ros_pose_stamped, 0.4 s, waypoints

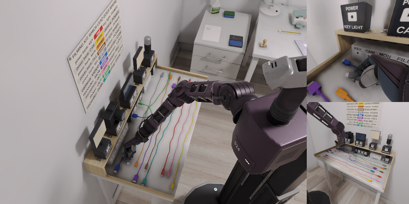R 446 -343 800, 31 57 -76, 86 -51 -4, 1, tips 11 32 103, 16 54 107, 6 38 53, -8 34 48, -17 32 45. Base. Camera 555 289 2048, -22 -58 -78, -93 36 0
pose: {position: {x: 0.4459, y: -0.3435, z: 0.8001}, orientation: {x: -0.821, y: -0.457, z: -0.290, w: 0.185}}
gripper: {position: 0.0010}
thumb: {thumb_x: 0.0112, thumb_y: 0.0325, thumb_z: 0.1032}
index: {index_x: 0.0164, index_y: 0.0543, index_z: 0.1069}
middle: {middle_x: 0.0058, middle_y: 0.0380, middle_z: 0.0528}
ring: {ring_x: -0.0079, ring_y: 0.0343, ring_z: 0.0485}
little: {little_x: -0.0173, little_y: 0.0321, little_z: 0.0450}
base: {forward: 0.0000, left: 0.0000, turn_left: 0.000}

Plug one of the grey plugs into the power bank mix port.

pose: {position: {x: 0.4274, y: -0.3617, z: 0.8205}, orientation: {x: -0.872, y: -0.346, z: -0.314, w: 0.144}}
gripper: {position: 0.0000}
thumb: {thumb_x: 0.0156, thumb_y: 0.0541, thumb_z: 0.0936}
index: {index_x: 0.0164, index_y: 0.0341, index_z: 0.0997}
middle: {middle_x: 0.0057, middle_y: 0.0375, middle_z: 0.0531}
ring: {ring_x: -0.0081, ring_y: 0.0346, ring_z: 0.0481}
little: {little_x: -0.0169, little_y: 0.0320, little_z: 0.0452}
base: {forward: 0.0001, left: 0.0000, turn_left: 0.000}
